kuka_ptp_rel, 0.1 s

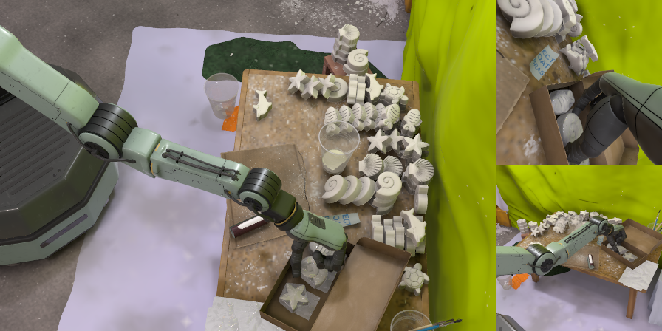R joints -27 51 45 -3 -48 -33, 842 364 28, 40 -22 -89, 61 79 7, 40, tips 18 -4 148, 28 69 149, 7 42 92, -12 39 81. Torso joints 42. Camera 1206 -155 1452, -40 34 -85, 64 77 0

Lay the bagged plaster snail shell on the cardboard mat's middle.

PTP_REL {A1 -0.01, A2 0.06, A3 0.96, A4 0.03, A5 -1.03, A6 -0.06}
GRIP(25.5)
